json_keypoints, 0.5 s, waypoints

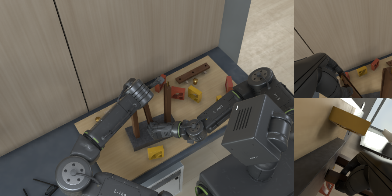R 518 60 74, 94 7 -35, -7 100 1, 3, tips 11 26 105, 14 45 105, 5 38 53, -9 36 47, -18 35 43. L 520 82 296, 5 -37 -93, -99 -13 0, 14, tips 12 -20 104, 13 -54 105, 5 -38 53, -8 -35 48, -18 -35 43. Base. Camera -170 422 1304, 53 -27 -80, -52 -85 -5
{"right": {"points": [406.2, 51.6, 115.2, 519.2, 48.9, 73.4, 517.6, 71.6, 73.6], "thumb": [10.8, 26.0, 104.8], "index": [14.0, 45.2, 104.9], "middle": [5.4, 37.6, 53.1], "ring": [-8.6, 35.7, 46.9], "little": [-18.3, 34.7, 42.7]}, "left": {"points": [514.7, 126.1, 407.4, 503.6, 79.5, 296.1, 536.9, 83.9, 296.0], "thumb": [12.2, -19.9, 104.1], "index": [12.6, -54.5, 105.0], "middle": [5.4, -37.8, 52.9], "ring": [-8.1, -35.0, 47.5], "little": [-18.4, -35.3, 42.8]}, "base": [0.0, 0.0, 0.000]}

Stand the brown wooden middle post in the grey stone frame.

{"right": {"points": [406.0, 51.7, 122.1, 519.8, 40.6, 80.5, 516.8, 80.2, 80.8], "thumb": [12.6, 17.2, 104.9], "index": [12.4, 61.8, 105.6], "middle": [5.4, 36.9, 61.5], "ring": [-8.5, 34.5, 53.5], "little": [-17.9, 33.0, 47.6]}, "left": {"points": [519.1, 107.7, 416.4, 509.6, 68.4, 302.9, 529.6, 68.7, 302.9], "thumb": [13.4, -34.6, 100.4], "index": [14.8, -40.7, 100.9], "middle": [5.4, -37.8, 52.8], "ring": [-9.1, -36.0, 46.5], "little": [-18.1, -34.9, 43.0]}}
